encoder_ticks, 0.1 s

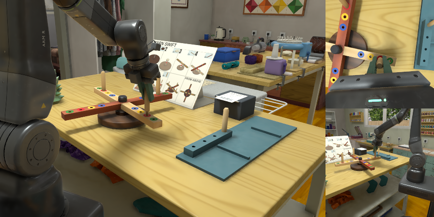R joints 0 17 104 -6 40 15, 498 -84 1122, 33 -7 -94, -21 -98 0, 16. Torso joints 545. Base. Camera -309 -486 1399, 87 37 -33, 40 -92 2
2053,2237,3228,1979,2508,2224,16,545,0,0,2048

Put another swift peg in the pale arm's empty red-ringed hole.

2053,2243,3232,1977,2498,2226,8,545,0,0,2048
